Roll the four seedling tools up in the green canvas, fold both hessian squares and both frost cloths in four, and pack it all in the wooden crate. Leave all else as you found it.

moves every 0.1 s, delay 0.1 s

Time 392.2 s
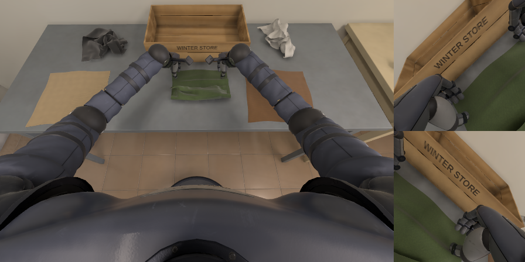C566 R530641396500600504486496599026t515526625i521568626m504568625r487568622l472570610e581598305 L476641395501600504486504401026t515474625i521432625m504433626r487432622l472430609e423597305 E500566

R500500499499500500500 L500500501
hold
hold
hold
hold
R500502501 L500502501
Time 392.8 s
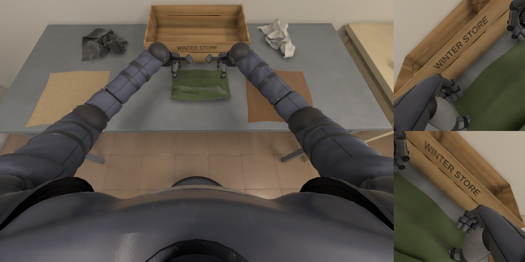C566 R530641396500600502486498599039t515520624i521574626m504574625r487575622l473577609e581598305 L476641395501600502486502401040t515480625i521426626m504426626r487426622l472423609e423597306 E500566

R500505501 L500505501
R500506501 L500506501
R500506501 L500506501
R500506501 L500506502
R500506501 L500506501
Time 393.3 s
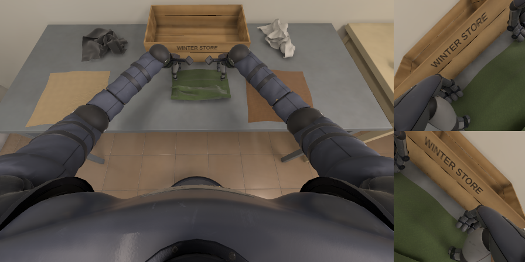C566 R530644397500600502486498599039t515520624i521574626m504574625r487575622l473577609e580598305 L476644396501600502485502401040t515480625i521426626m504426626r487426622l472423609e425597306 E500566

hold
L500502500
hold
Lt501501500
Rt500502500i500499500r500497500l500496500 Lt501499500i500502500m500502500r500502500l500502500
R500503500502500500500t501506499i500496499m500498499r500494500l500493500 L500502500502500500500
